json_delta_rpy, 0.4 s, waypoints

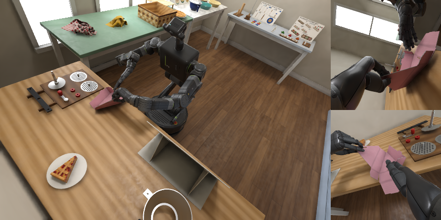R 537 -52 877, 20 78 -59, 92 -36 -17, 30, tips 55 104 74, 27 143 97, 5 154 102, -18 145 98, -39 121 88. L 725 29 944, 46 -57 -68, 33 82 -47, 0, tips 16 -40 123, 24 -50 126, 6 -50 124, -10 -43 56, -22 -42 50. Base. Camera 1126 596 1676, -58 -32 -75, -64 75 18

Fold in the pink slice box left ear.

{"right": {"position": {"x": -38.3, "y": 67.7, "z": -5.1}, "rotation": {"roll": 0.0, "pitch": 0.1, "yaw": 0.1}, "thumb": {"thumb_x": 0.0, "thumb_y": -0.1, "thumb_z": 0.1}, "index": {"index_x": -0.1, "index_y": 0.4, "index_z": -0.6}, "middle": {"middle_x": -1.0, "middle_y": 0.0, "middle_z": 0.0}, "ring": {"ring_x": 0.8, "ring_y": -0.3, "ring_z": 0.4}, "little": {"little_x": -0.8, "little_y": 1.9, "little_z": -2.9}}, "left": {"position": {"x": -0.3, "y": -0.4, "z": -0.3}, "rotation": {"roll": 0.1, "pitch": -0.1, "yaw": 0.0}, "thumb": {"thumb_x": 4.0, "thumb_y": -38.0, "thumb_z": -22.0}, "index": {"index_x": -8.0, "index_y": 25.0, "index_z": -14.0}, "middle": {"middle_x": -1.0, "middle_y": 15.0, "middle_z": -9.0}, "ring": {"ring_x": -0.1, "ring_y": -0.2, "ring_z": -0.4}, "little": {"little_x": 0.4, "little_y": 0.0, "little_z": 0.1}}, "base": {"forward": -0.1, "left": 0.0, "turn_left": 0.0}}
